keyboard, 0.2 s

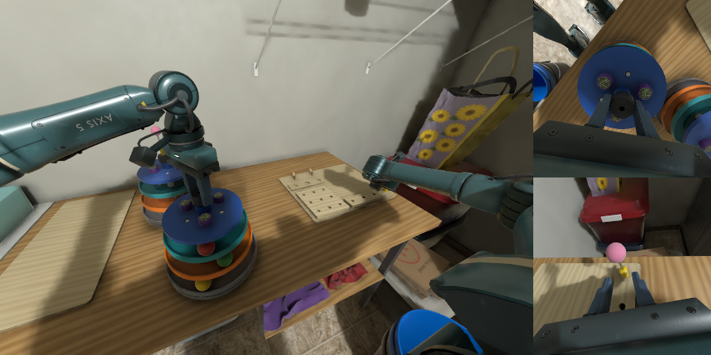R 466 403 578, 61 64 47, 60 1 -80, 34. L -148 247 313, 0 100 0, -81 0 59, 39. Base. Camera 463, 0 54 84, 100 0 0

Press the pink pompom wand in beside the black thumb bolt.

L> z11
